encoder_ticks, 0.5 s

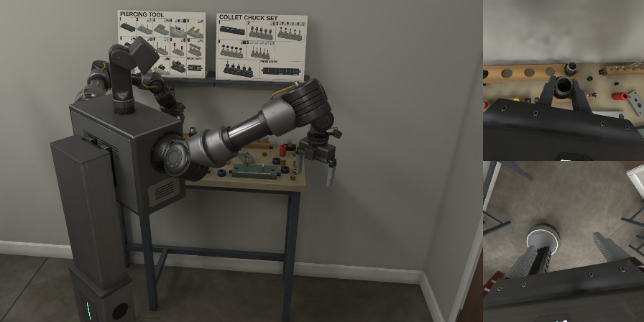R joints -32 131 31 111 -69 28 138, 454 -442 317, 0 0 -100, 0 -100 0, 110. L joints 100 55 -116 86 -46 -26 -42, 681 520 187, 62 26 -74, 38 -92 0, 30. Torso joints 862. Base. Camera -645 -1126 1032, 65 60 -46, 68 -73 1
1679,3536,2404,3308,1261,2368,3621,110,3187,2677,731,3028,1519,1748,1573,30,862,0,0,2048

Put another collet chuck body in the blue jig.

1680,3534,2403,3309,1261,2366,3620,110,3195,2649,737,3306,1335,1585,1881,0,862,0,0,2048
